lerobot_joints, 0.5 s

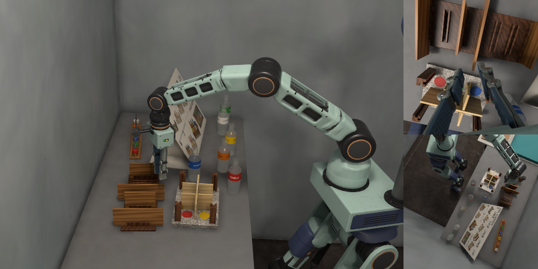R joints 14 52 -16 67 14 63 -46, 611 -235 145, 1 1 -100, 27 -96 -1, 30. Torso joints 380. Base. Camera 805 1112 1110, -21 -83 -51, -97 22 4
{"j1.pos": 13.9, "j2.pos": 51.5, "j3.pos": -15.6, "j4.pos": 67.0, "j5.pos": 14.5, "j6.pos": 63.1, "j7.pos": -46.0, "grip.pos": 22, "t1.pos": 380.1, "forward.pos": 0.0, "left.pos": 0.0, "turn_left.pos": 0.0}

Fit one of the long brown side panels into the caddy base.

{"j1.pos": 14.1, "j2.pos": 61.9, "j3.pos": -19.1, "j4.pos": 48.6, "j5.pos": 17.8, "j6.pos": 71.4, "j7.pos": -24.8, "grip.pos": 22, "t1.pos": 380.1, "forward.pos": 0.0, "left.pos": 0.0, "turn_left.pos": 0.0}
